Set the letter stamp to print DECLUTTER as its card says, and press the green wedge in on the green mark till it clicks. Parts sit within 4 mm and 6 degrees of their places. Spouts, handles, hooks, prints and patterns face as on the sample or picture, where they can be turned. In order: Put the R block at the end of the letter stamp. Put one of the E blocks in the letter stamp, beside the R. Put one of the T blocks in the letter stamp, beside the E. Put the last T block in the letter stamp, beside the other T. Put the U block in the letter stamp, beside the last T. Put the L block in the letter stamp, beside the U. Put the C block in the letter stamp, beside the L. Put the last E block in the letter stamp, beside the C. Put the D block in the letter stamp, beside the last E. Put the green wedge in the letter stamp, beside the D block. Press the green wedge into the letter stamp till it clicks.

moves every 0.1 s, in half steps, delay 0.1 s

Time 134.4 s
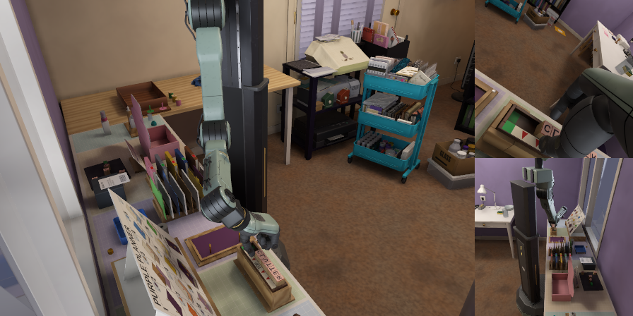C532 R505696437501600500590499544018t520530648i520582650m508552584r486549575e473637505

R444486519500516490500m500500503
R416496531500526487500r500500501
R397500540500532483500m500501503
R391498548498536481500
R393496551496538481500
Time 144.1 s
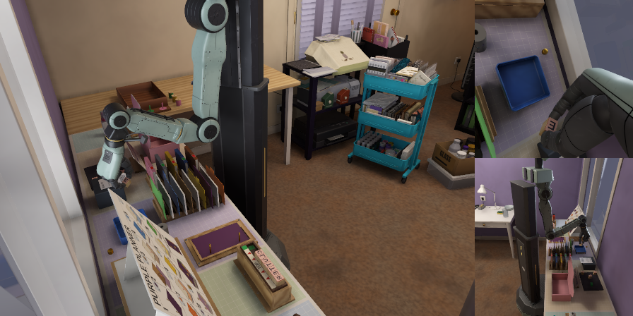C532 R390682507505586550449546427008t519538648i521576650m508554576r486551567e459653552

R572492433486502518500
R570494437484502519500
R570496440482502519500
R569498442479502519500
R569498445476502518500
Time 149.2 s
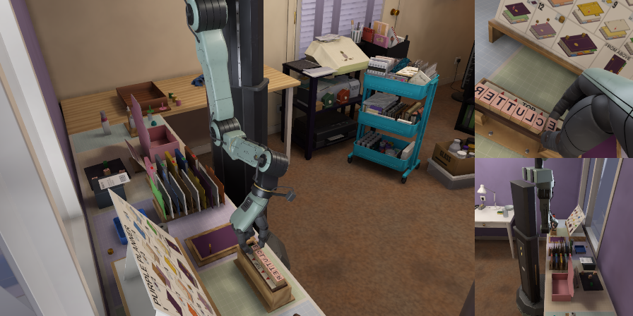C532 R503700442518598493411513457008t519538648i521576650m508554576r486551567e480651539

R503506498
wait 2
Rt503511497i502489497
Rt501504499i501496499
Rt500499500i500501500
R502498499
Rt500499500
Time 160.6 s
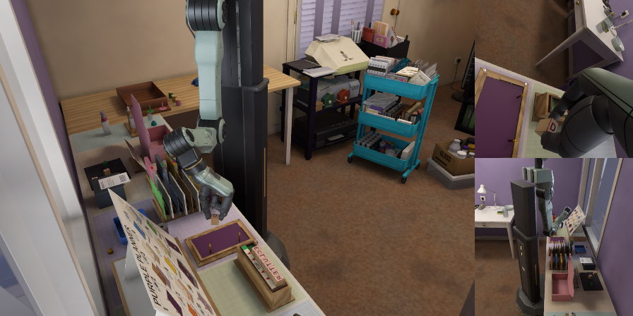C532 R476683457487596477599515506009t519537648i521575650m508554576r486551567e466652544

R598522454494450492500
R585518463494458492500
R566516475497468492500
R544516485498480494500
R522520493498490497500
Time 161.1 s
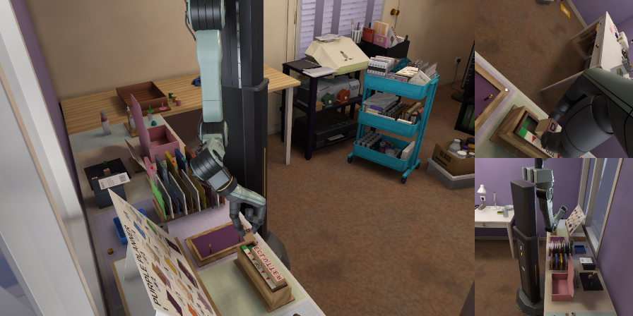C532 R499688447502596471590511543009t519537648i521575650m508554576r486551567e470649530

R508522497499496498500
R502516499
R500506500
hold
hold
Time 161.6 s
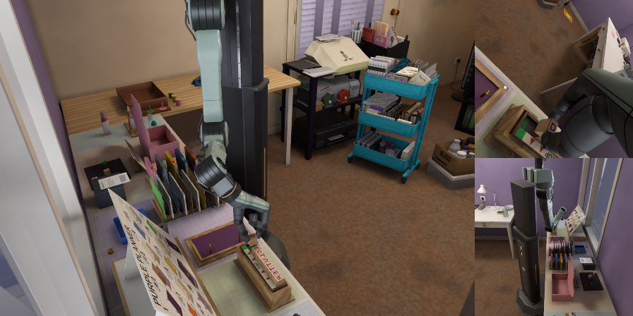C532 R501692446504596471589511545009t519537648i521575650m508554576r486551567e470649529

R500502500
R501506502498502504500
R502508503496502508500
R502510503494502509500
R504510502494502509500
R504510502496500511500
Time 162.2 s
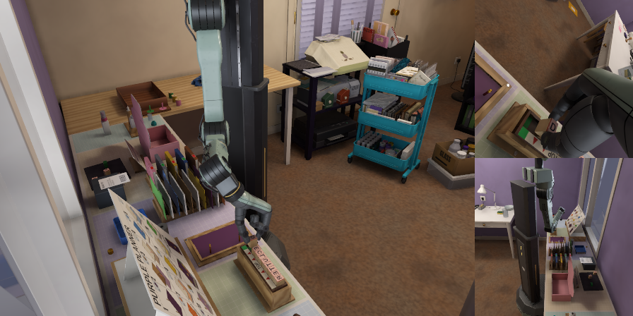C532 R501694446497595467588518543009t519537648i521575650m508554576r486551567e471650531

R503512500496500511500
R501512502496500508500
R502512503496500505500t503515496
R501508502
R502506499
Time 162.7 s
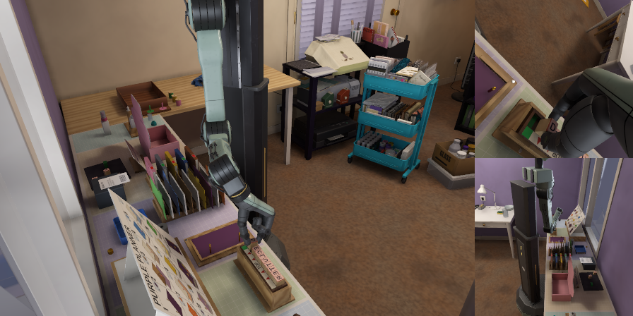C532 R501697447491593465587525543009t519537648i521575650m508554576r486551567e472650533

R503504500
hold
R502502503
R504502502
R501502502502500496500
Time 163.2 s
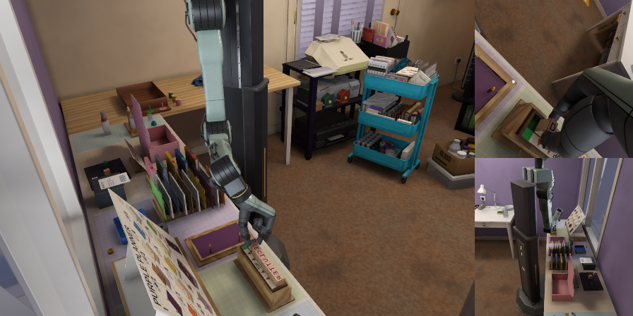C532 R502698447491593465587525543009t520537648i521575650m508554576r486551567e472650534

R496504498506500491500
R494506495508500487500
R494508495508500484500
R494508495508500487500
R496508495504500492500
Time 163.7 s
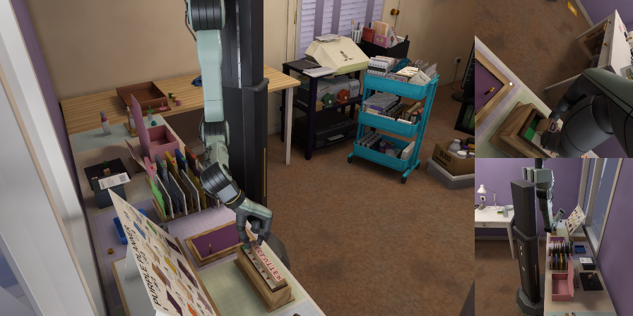C532 R501700446502596471589512544009t520537648i521575650m508554576r486551567e471649530

R499506496502500496500
R500504497
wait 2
Rt501510497i501490497
R500500500t500502499i500498499
Rt500499500i500501500
hold
R499498498t500499500
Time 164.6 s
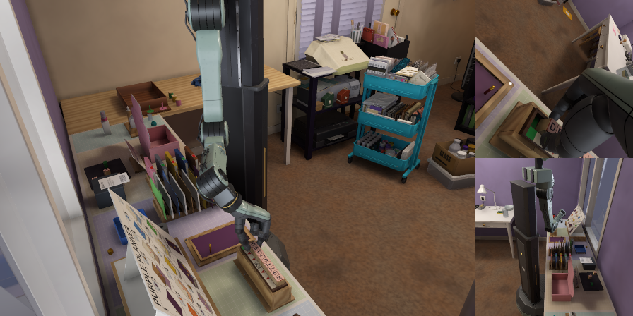C532 R501701446503596471589510544011t520536648i521576650m508554576r486551567e470649529

Ri500501500
R500498500t500496500i499504500
R500496500i499504500
R500488500m500499502r500499502
R500478500m500499506r500498506
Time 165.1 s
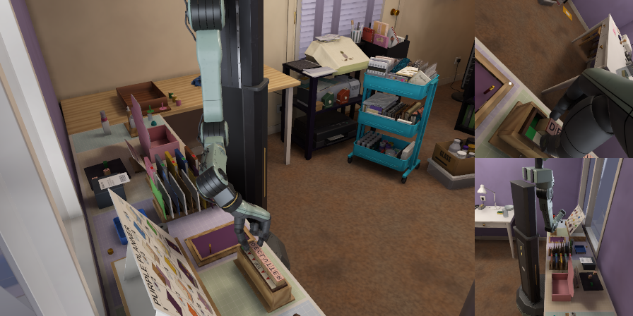C532 R501700446503596471589510544016t519532648i520580650m508554576r486551567e470649529

R498468501500502500500i500501500m500498509r500497508
R490464503503504500500m500500506r500498508
R470472507505514504500m500501505r500499506
R449484516509526506500m500500503
R425494527513538510500m500500503r500500502
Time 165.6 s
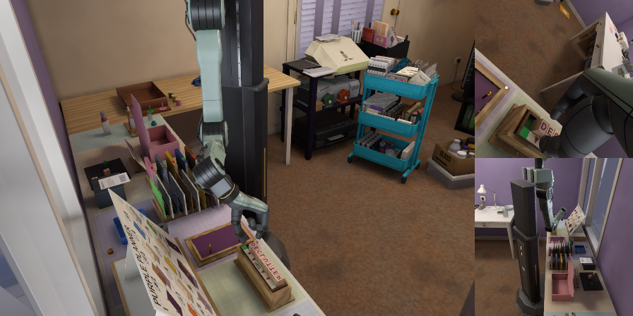C532 R498692446501596473591510539017t519531648i520582650m508553585r486548577e470649529

R407496536515548514500m499500503
R399498542516556515500
R397498546513560518500m500500502
R398498547507560520500m500500501
R398498547504562522500
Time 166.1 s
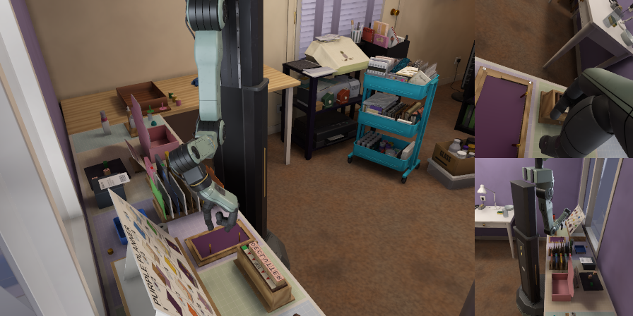C532 R472691457481598490598519496017t519531648i520582650m508553589r486548579e466652540

R399496546501562522500
R398494545497562522500
R401494542497562522500
R402494539499562521500
R403498534500562517500
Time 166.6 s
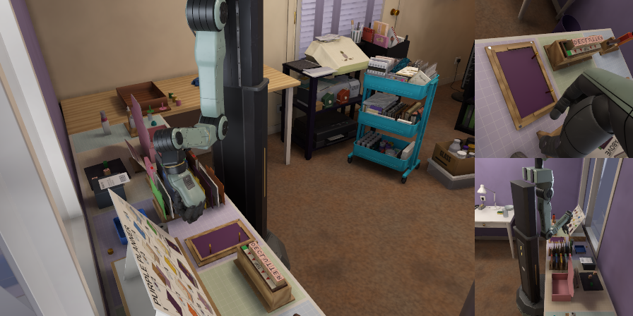C532 R444690470463592508574535443017t519531648i520582650m508552589r486548579e467654555

R403502531501562514500
R405506530500564510500
R406510528500564507500
R408512527501564504500
R409514529501564502500
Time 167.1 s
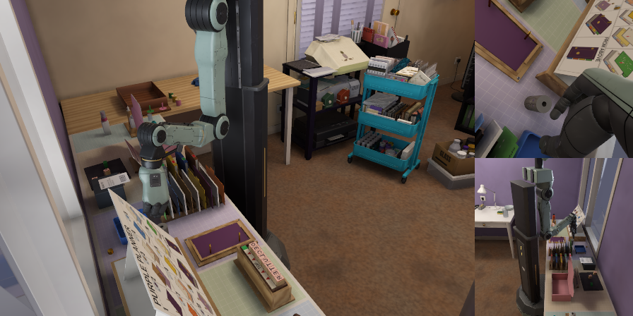C532 R417690480466589531525540412017t519531648i520582650m508553589r486548579e467654557

R411514532502564499500
R414514535503564498500
R415510540502564496500
R418508544502564496500
R423502551502564499500
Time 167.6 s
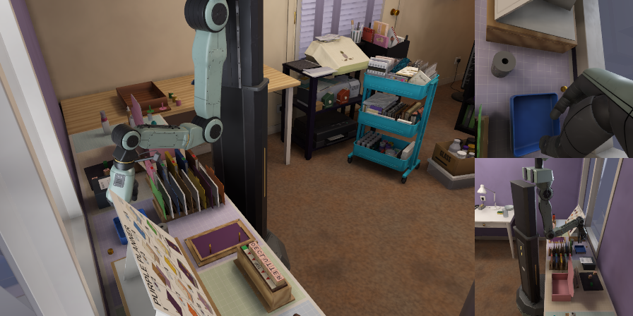C532 R395694491494589546471542414017t519531648i520582650m508553589r486548579e460653551

R427498556500564500500
R431494565500564503500
R435490570500564507500
R440486573500564510500
R442486579498564511500
